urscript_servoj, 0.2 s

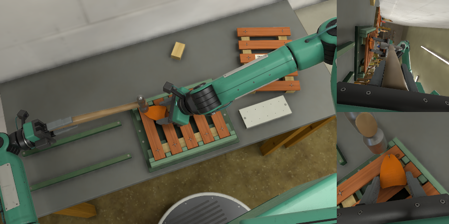R joints 77 35 -109 113 -139 40 46, 529 -15 58, 34 50 -79, 81 -59 -2, 55. L joints 30 35 -23 66 135 -94 -2, 598 257 137, -12 -99 8, 3 7 100, 32. Torso joints 719. Base. Camera 198 132 1060, 30 -16 -94, -45 -89 0
servoj([1.3360, 0.6119, -1.9005, 1.9796, -2.4251, 0.6943, 0.8100]) # right
rq_move(129) # right
servoj([0.5173, 0.6083, -0.4035, 1.1538, 2.3510, -1.6343, -0.0335]) # left
rq_move(181) # left
set_torso([0.719])
set_base([0.000, 0.000, 0.0000])

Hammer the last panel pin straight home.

servoj([1.3983, 0.6106, -1.9629, 1.9462, -2.2988, 0.5984, 0.6559]) # right
rq_move(152) # right
servoj([0.5145, 0.6000, -0.3976, 1.1438, 2.3681, -1.6421, -0.0357]) # left
rq_move(255) # left
set_base([0.000, 0.000, 0.0001])
